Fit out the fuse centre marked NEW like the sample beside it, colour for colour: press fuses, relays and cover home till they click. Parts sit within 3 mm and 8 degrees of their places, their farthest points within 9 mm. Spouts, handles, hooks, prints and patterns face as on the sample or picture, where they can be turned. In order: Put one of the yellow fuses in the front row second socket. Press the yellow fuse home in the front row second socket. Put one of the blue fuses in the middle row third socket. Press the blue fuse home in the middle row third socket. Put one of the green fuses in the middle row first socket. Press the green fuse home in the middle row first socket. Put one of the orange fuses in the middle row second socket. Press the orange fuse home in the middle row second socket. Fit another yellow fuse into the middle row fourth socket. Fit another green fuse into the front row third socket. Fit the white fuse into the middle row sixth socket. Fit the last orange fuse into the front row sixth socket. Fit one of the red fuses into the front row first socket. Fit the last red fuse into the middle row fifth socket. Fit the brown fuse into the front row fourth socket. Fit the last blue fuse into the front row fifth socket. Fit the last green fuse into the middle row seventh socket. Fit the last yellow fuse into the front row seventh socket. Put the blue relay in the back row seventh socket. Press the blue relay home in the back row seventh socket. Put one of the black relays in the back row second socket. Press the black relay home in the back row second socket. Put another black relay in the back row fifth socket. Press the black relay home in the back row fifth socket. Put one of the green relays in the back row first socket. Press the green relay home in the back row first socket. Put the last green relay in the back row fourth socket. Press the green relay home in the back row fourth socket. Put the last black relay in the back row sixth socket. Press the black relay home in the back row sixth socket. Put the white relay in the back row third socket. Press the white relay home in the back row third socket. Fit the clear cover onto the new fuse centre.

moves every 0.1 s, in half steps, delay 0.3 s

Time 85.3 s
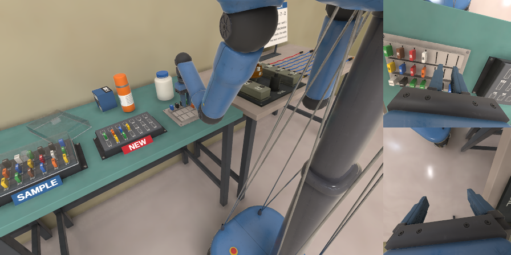C536 R669642502500600500426500567094e626607439 L488630481499600501417500444023e513597408

L522522516
L509522505
L501516502
L499510498
hold
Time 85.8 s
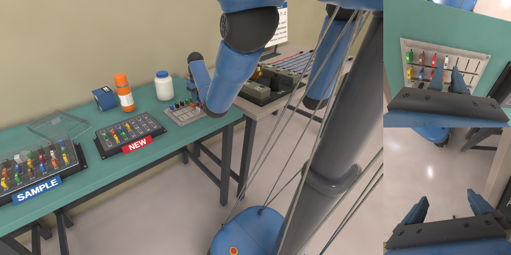C536 R669642502500600500426500567094e626607439 L501634489499600500417499444023e518594414

L500500500
hold
hold
hold
hold
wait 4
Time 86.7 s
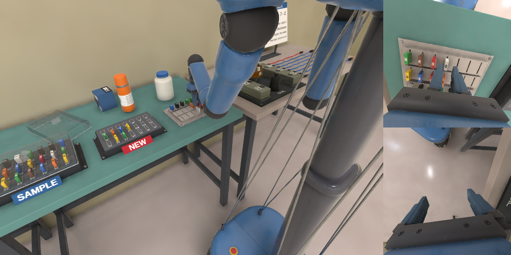C536 R669642502500600500426500567094e626607439 L500635489500600500417500444023e518594413

hold
L501512502
L501524502
L502534499
L500540500
L500530500
L500516497
L500508497
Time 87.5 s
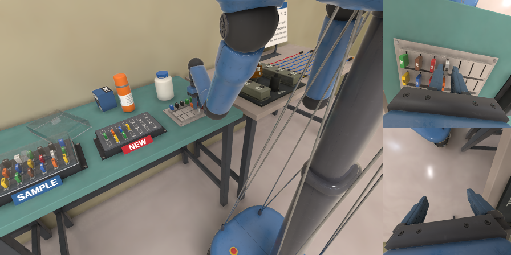C536 R669642502500600500426500567094e626607439 L501641490500600500417500444023e518595413

hold
hold
L500498500500502500478
hold
hold
hold
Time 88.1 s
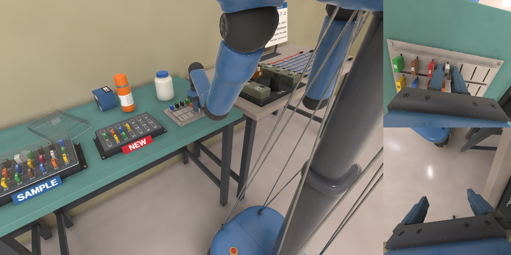C536 R669642502500600500426500567094e626607439 L501645489500600500417500444023e518595412

hold
L500500500
hold
hold
L500498500
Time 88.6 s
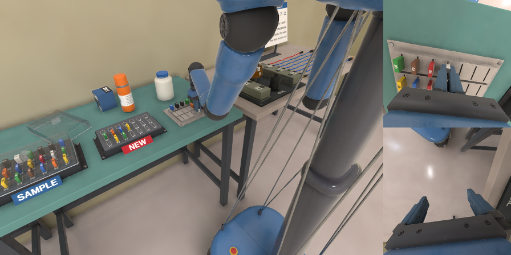C536 R669642502500600500426500567094e626607439 L501645489500600500417500444009e518595412

L500492500
L500482500
L499466498
L496450498
L484442492
L469440486
